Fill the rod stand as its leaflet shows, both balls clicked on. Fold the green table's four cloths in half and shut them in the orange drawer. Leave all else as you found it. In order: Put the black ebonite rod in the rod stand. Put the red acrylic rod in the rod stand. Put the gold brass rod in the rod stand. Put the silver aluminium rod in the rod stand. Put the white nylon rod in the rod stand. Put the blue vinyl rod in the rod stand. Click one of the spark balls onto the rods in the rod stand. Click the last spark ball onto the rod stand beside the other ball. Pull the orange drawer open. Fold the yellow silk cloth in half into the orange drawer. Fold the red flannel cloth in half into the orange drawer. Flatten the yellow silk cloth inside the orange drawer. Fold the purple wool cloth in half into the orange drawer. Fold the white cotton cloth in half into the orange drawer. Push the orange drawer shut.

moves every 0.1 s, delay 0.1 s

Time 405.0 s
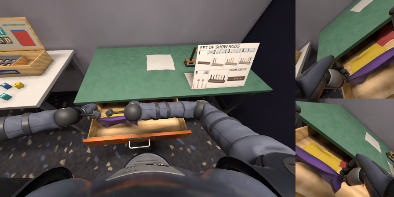C554 R479635318498600495491505599000t515537625i522548625m505548626r487547622l473549609e562599305 L426635314504600495508495400000t514464626i521451625m504451626r487453621l473451610e364553251 E497554

hold
hold
hold
hold
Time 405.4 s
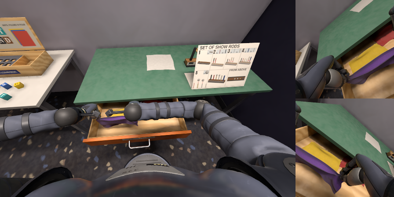C554 R479635318498600495491505599000t515537625i522548625m505548626r487547622l473549609e562599305 L426635314504600495508495400000t514464626i521451625m504451626r487453621l473451610e364553251 E497554

hold
hold
hold
hold
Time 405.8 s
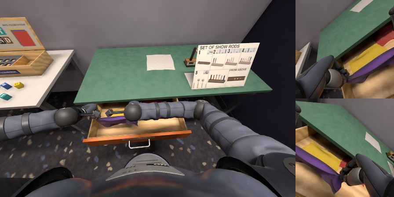C554 R479635318498600495491505599000t515537625i522548625m505548626r487547622l473549609e562599305 L426635314504600495508495400000t514464626i521451625m504451626r487453621l473451610e364553251 E497554

hold
R501501498 L500501498
R501504491502496501500 L501504491501500500500
R501507483503492501500 L501507483503500500500
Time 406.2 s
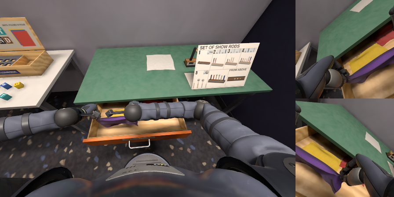C554 R479636318497600495490505599000t515537625i522548625m505548626r487547622l473549609e562599305 L426636313504600496508495400000t514464626i521451625m504451626r487453621l473451610e364553251 E497554

R502508479503490500500 L502508479504500501500
R502507480503491500500e507501498 L501507480503500501500
R501505488502494501500 L501505488502500500500
hold
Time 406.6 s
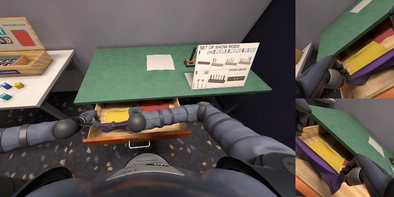C554 R480639310497600499477500597000t514537625i522548625m505548626r487547622l473549609e565601304 L427639306503600500508500400000t514464626i521451625m504451626r487453621l473451610e363555247 E497554

hold
hold
hold
hold
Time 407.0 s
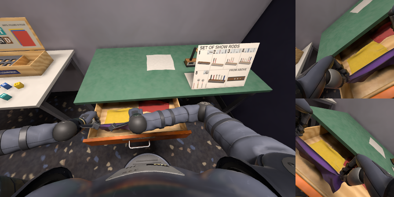C554 R480639310497600499476500597000t514537625i522548625m505548626r487547622l473549609e566601304 L427639305503600501509500400000t514464626i521451625m504451626r487453621l473451610e363555246 E497554

R500505502 L500505502
R500510504 L500509504
R501512504 L500512504
R501511502 L500512502
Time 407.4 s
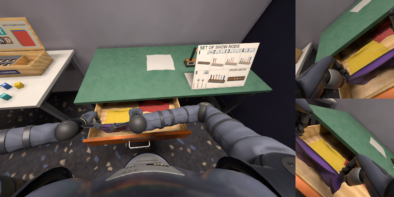C554 R480642311497600499477500597000t514537625i522548625m505548626r487547622l473549609e566601303 L427642306503600501509500400000t514464626i521451625m504451626r487453621l473451610e363556247 E497554

R500510497 L500511497
R501510493 L500509493
R501510491 L501509491
R501509491 L501509491
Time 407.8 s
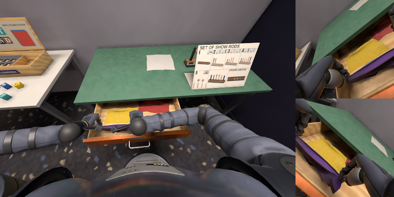C554 R480647309497600499477500597000t514537625i522548625m505548626r487547622l473549609e567603302 L427646305503600501509500400000t514464626i521451625m504451626r487453621l473451610e364558249 E497554

R501509492 L501510491
R501509492e498503498 L501509492
L500506495
R500501498 L500502498
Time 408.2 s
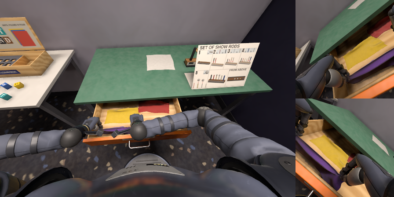C554 R480650306497600499477500597000t514537625i522548625m505548626r487547622l473549609e567605300 L427650301503600501509500400000t514464626i521451625m504451626r487453621l473451610e364559249 E497554

hold
hold
hold
hold
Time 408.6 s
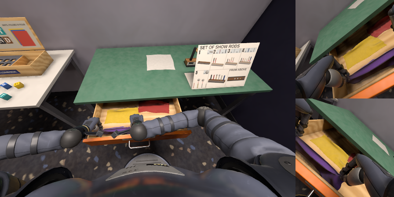C554 R480650306497600499477500597000t514537625i522548625m505548626r487547622l473549609e567605300 L427650301503600501509500400000t514464626i521451625m504451626r487453621l473451610e364559249 E497554

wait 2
R500503505500501500500 L499503505
R499507510 L499506510
R499510514500502500500 L499510514
R499512517 L499512516
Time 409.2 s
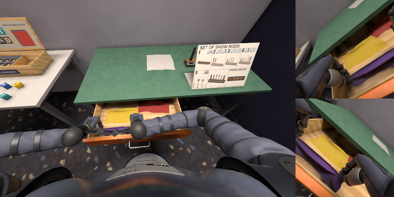C554 R480652308497600499478500597000t514537625i522548625m505548626r487547622l473549609e567605300 L427652304503600501508500400000t514464626i521451625m504451626r487453621l473451610e365560251 E497554

R499512518500502500500 L498512518
R499512518501503500500 L499512518
R499512518501503500500e497498502 L499512518
R499512518501502500500 L498512518
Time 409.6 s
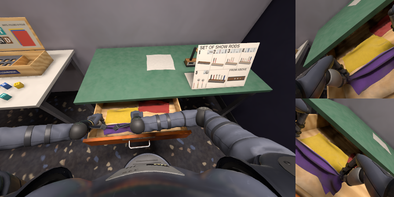C554 R479658316497600500481500598000t514537625i522548625m505548626r487547622l473549609e566605300 L426658311503600500509500400000t514464626i521451625m504451626r487453621l473451610e367562257 E497554

R499512518501502500500 L498511518501500500500
R499512518501502500500 L499511518502500500500
R499511518501502500500 L499511518e508506515
R499510519502502501500 L498511519502500500500e508505515
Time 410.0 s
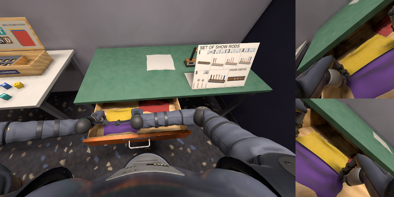C554 R478663324497600501484499599000t514537625i522548625m505548626r487547622l473549609e565605300 L426663319503600502509502400000t514464626i521451625m504451626r487453621l473451610e369565263 E497554

R499510519503503501500 L498510519502500500500
R499509519503503500500 L498509518502500501500
R498508518503503500500 L499507518503500501500
R499506517503503501500 L499506517503500500500
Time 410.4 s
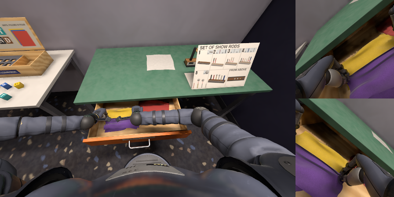C554 R478667332497600504488495599000t515537625i522548625m505548626r487547622l473549609e563605300 L425667327502600505508504400000t514464626i521451625m504451626r487453621l473451610e372568268 E497554

R499505514502503501500 L499505514503500500500
R499503510502502500500 L499503510
R499501505e497498503 L499501505
Re500497503 L500500502
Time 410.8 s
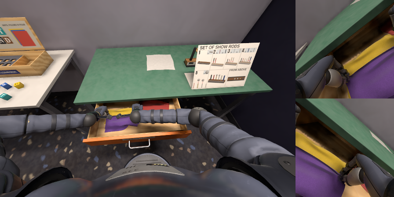C554 R477669337496600508492492599000t515537625i522548625m505548626r487547622l473549609e560606300 L424669333502600508508507401000t514464626i521451625m504451626r487453621l473451610e374570271 E497554

hold
hold
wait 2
Rt503523491i498490496m499494497r500502500l499501500 Lt503476490i499511495m501506496r500498501l499498500
Rt502510496i499505501m499504499r499510501l499505500 Lt502489495i500498500m500496498r500492501l498491501
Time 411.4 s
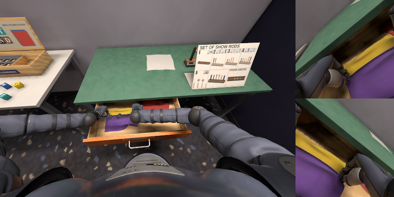C554 R477669338496600508492492599000t515537625i522548625m505548626r487547622l473549609e560605300 L424669333502600508508508401000t514464626i521451625m504451626r487453621l473451610e374570271 E497554

R501500500t501494499i499515501m499513500r500519501l499517501 Lt501506499i500484502m500487500r499482501l498479501
Rt501486499i499520501m500520499r499519500l500519500 Lt500513499i499484500m500484500r500481500l501480500
Rt500483500i499518499m500518500r501513500l500513500 Lt500516500i499483499m500488499r501488499
Rt500490500i499510499m500510500r501507499l501507499 Lt500509500m500489500r501492499l502494499
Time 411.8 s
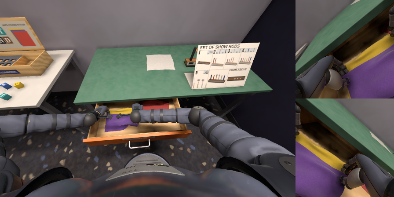C554 R477669338496600508492492599020t515529624i521564626m504564625r487566622l472566610e560605300 L424669333502600508508508401019t515471624i521437626m504437625r487435622l472431610e374570271 E497554

Rm500503500l501505499 Li500495499m500494500
Li500499500
Rl500502500
hold
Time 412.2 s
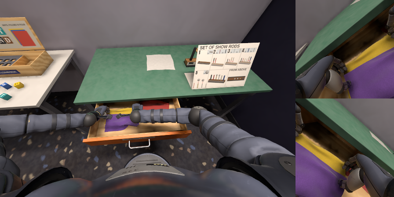C554 R477669338496600508492492599033t515523624i521570625m504570625r488571621l473573609e560605300 L424669333502600508508508401032t515477624i521430625m504430625r488429621l473427610e374570271 E497554

hold
R500489498499500500500 L500489498
R500478496 L501477496499500500500
R503467495498500500500 L503467494498500500500e492479494
R506461494 L506461494498500500500e492478493
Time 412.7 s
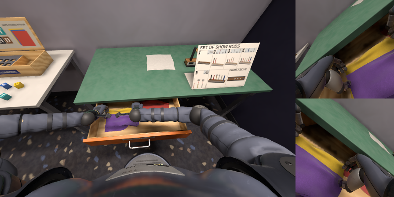C554 R478663336496600507492493599033t515523624i521570625m504570625r488571621l473573609e561604301 L425663332502600507508507401032t515477624i521430625m504430625r488429621l473427610e373567269 E497554

R511459495498500500500 L510459495498500500500e493478494
R515460496498500500500 L514460496
R517460497498500500500e517484509 L517461497498500500500
R518461497e517483509 L518461497
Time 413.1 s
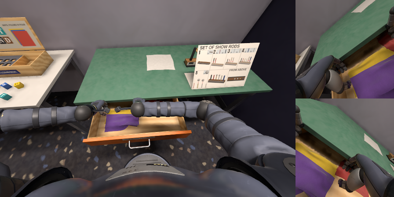C554 R483645334496600504492496600033t515523624i521570625m504570625r488571621l473573609e567599305 L429645330502600505509505400032t515477624i521430625m504430625r488429621l473427610e370559267 E497554

R518464498499500499500e516484508 L518463498
R517468498498500499500e514486506 L516467498499500500500
R513474498 L513474498
R509480499 L510481499499500499500
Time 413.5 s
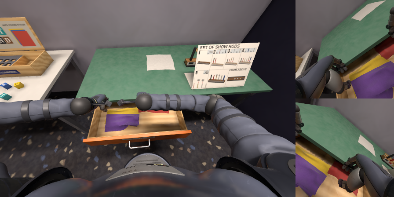C554 R490630333496600502492497600033t515523624i521570625m504570625r488571621l473573609e574592308 L436630329502600503509503400032t515477624i521430625m504430625r488429621l473427610e370553268 E497554

R505490499 L505490500
L501496500
R500500500
hold
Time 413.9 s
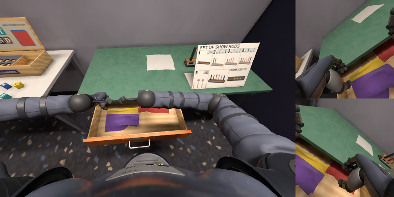C554 R492627333497600502492498600033t515523624i521570625m504570625r488571621l473573609e576590309 L438627329503600503509502400032t515477624i521430625m504430625r488429621l473427610e370551269 E497554

R501500502t500504500i500496500m500496500r500496500l500496500 L502501501t500496500i500504500m500504500r500504500l500503500
R508501509501500500500t500511500i500490500m500495500r500490500l500495500 L509501509t500492500i500508500m500507500r500507500l500508500
R517501518502500500500i500495500m500495500r500496500l500495500 L517501519502500500500t500494499i500503499m500501500r500505500l500506500
R525502528503500501500t500504500i500494500m500495500r500495500l500495500 L526502528503500500500t500499500i500502500m500502500l500502499e523502536
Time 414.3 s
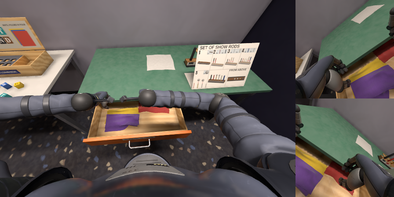C554 R494627336497600503492497600021t515529624i521564626m504566625r488564621l473569609e578590309 L441627331503600503509503400022t515472624i521435625m504435625r488434621l473432610e371551271 E497554

R530503533503500501500t500502500m500495500r500497500l500495500 L532503533503500500500t500498500i500504500m500504500r500504500l500504499e529502541
R532503535504500501500t500503499i500496499m500499499 L534502536504500500500i500503501l500504500
R533502536504500501500t500501500i500499500m500498500 L534502536504500500500t500497500i500504500m500504500
R532502535504500501500t500504499i500497499m500498500e525490493 L534503536504500500500t500499500i500501500m500499500
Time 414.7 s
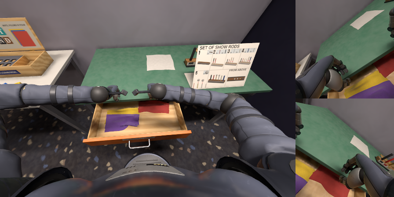C554 R506628350496600508492492599012t516534624i520560625m504562625r488561621l473563609e589587306 L453628346503600508509508401016t515469624i521438626m504438625r488438621l473437609e382553287 E497554

R532502536504501501500t501509497i500494498m500496499 L534502536504500500500t500493498i500505498m500502499e534506530
R532503536504501501500t500501500i500499500m500499500 L534502536505499500500t500499500i500501500m500501500e536505528
R532503535504500501500t499496501i500503501 L534502536505499500500t500497500i500502500m500501500
R532502535504500500500t499494502 L534503535504500500500t501491497i500505498m500502499
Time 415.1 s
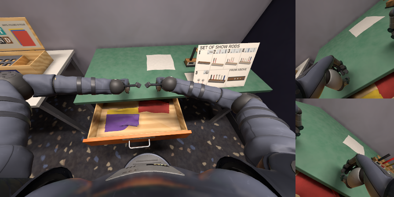C554 R520629366495599513492487599005t516538623i521557625m504559625r488561621l473563609e598582303 L468629362503599514509513401011t515466623i521441625m504440625r488439621l473437609e397555300 E497554

R533502535504500500500 L533502536504500500500t500501501i500499500m500500501
R532503535504500501500 L532503536504500500500t500499500i500501500m500501500e539507517
R532503535504500501500 L533502536505500500500t500495499i500502500m500502500e540506515
R532502536504501501500 L533502536505500500500t499503501i500498501m500499500e542508513
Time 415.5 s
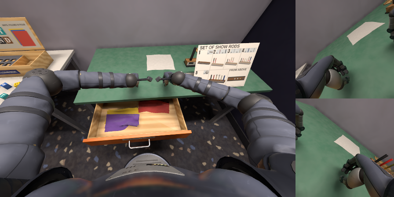C554 R533631381494598518492481598012t515533624i521560625m504560625r488561621l473563609e603581300 L482630377503598519509518402006t516463623i521443625m504440625r488439621l473437609e413559309 E497554

R532502535504501501500 L533503535504500500500m500499500e543510510
R530502533504500501500 L531503534504500500500e543510507
R527503529504500500500 L528502531504500500500e542510505
R521502523504500500500 L522502524504500500500e534509502
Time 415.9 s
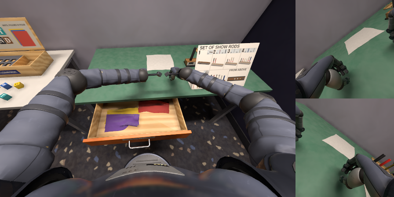C554 R547632396493597523493476597012t515533624i521560625m504560625r488561621l473563609e604579300 L496631393502597524509524403011t515466624i521440625m504440625r488439621l473437609e432563314 E497554

R515501517 L516501518
R508500510 L508500510
hold
hold
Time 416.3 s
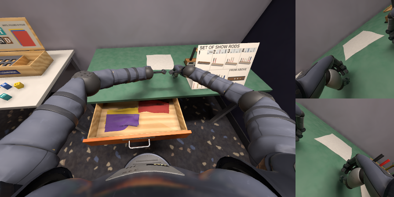C554 R552632403493596526493474596012t515533624i521560625m504560625r488561621l473563609e603578301 L502632399502596526509526404011t515466624i521440625m504440625r488439621l473437609e443566314 E497554

R500499499
hold
hold
B504500500
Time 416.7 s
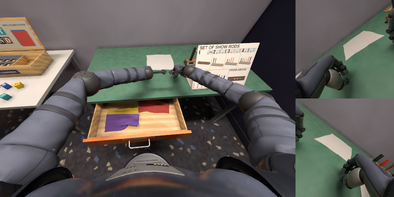C554 R552632402493596526493474596012t515533624i521560625m504560625r488561621l473563609e604578301 L502632399502596527509526404011t515466624i521440625m504440625r488439621l473437609e443566314 E497554

B514500500
B529500500
B543500500
B552500500
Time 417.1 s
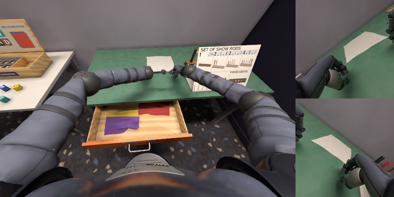C554 R552631403493596527493473596012t515533624i521560625m504560625r488561621l473563609e604578301 L502631400502596527509527404011t515466624i521440625m504440625r488439621l473437609e443566313 E497554

B555500501
B553500501
B546500500
B535500500
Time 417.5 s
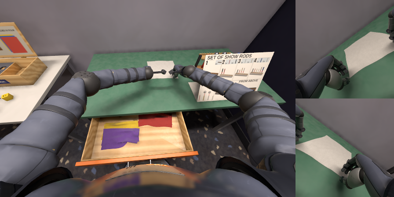C554 R552632402493596526493474596012t515533624i521560625m504560625r488561621l473563609e604578298 L502632399502596526509526404011t515466624i521440625m504440625r488439621l473437609e443566311 E497554

B521500500
hold
hold
hold
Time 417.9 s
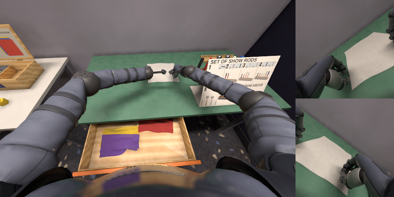C554 R552632402493596526493474596012t515533624i521560625m504560625r488561621l473563609e604578301 L502632399502596526509526404011t515466624i521440625m504440625r488439621l473437609e443566313 E497554

hold
hold
hold
hold
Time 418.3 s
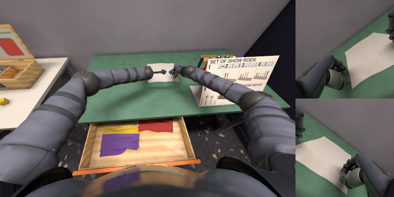C554 R552632402493596526493474596012t515533624i521560625m504560625r488561621l473563609e604578301 L502632399502596527509526404011t515466624i521440625m504440625r488439621l473437609e443566314 E497554

hold
R500502500 L500503500
R501507501 L501507501
R501510501 L501510501
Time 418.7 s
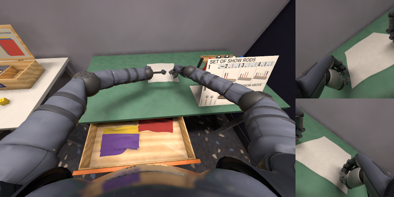C554 R552633403493596526493474596012t515533624i521560625m504560625r488561621l473563609e604578302 L502633399502596527509526404011t515466624i521440625m504440625r488439621l473437609e443566314 E497554

R502511501 L501510501
R501510501 L501511501
R501510501 L502510500
R501509501 L501508501
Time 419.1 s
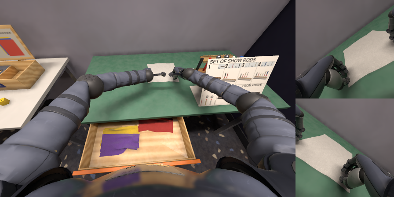C554 R553637403493596526493474596012t515533624i521560625m504560625r488561621l473563609e602580301 L503637400503596526509526404011t515466624i521440625m504440625r488439621l473437609e446569313 E497554

R500506501 L501506501
R500502500
Lt501500500
hold
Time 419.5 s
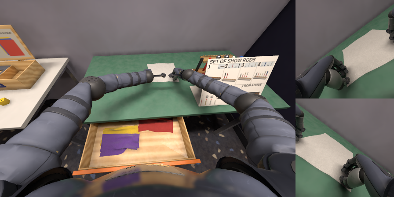C554 R553639403493596526493473596011t515534624i521560625m504560625r488561621l473563609e602581302 L503639400502596527509526404011t514466624i521440625m504440625r488439621l473437609e447571313 E497554

R500502501 L500502500
Lt501501501
R500502500 L500502500t501502501
R499502495 L499502496
R497502490 L497502490
R494501484t500498501 L494501483
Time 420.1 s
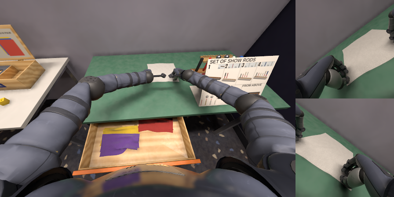C554 R553639402493596526493474596009t515536624i521560625m504560625r488561621l473563609e602581301 L503639399502596527509526404008t515464624i521440625m504440625r488439621l473437609e446571313 E497554

R491500479t500496502 L491501479t500505501
R490500478t501494502 L490501478t500506501
R490501479 L489501479t499506501
R490501480500500500500t501494501 L489501480500500500500t498506501
